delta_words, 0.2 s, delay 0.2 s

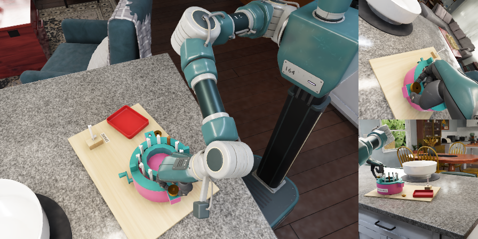R -18 614 308, -3 100 6, -93 -4 36, 12, tips 16 28 124, 15 66 125, 6 43 73, -10 40 65, -21 39 59. Base. Camera 721, 0 75 66, 100 1 0

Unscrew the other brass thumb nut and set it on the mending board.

R left 1 away 1 tipaway 1 ccw 42 tipright 3 close 12t500514496i502486496m500500497r500500497l500500497
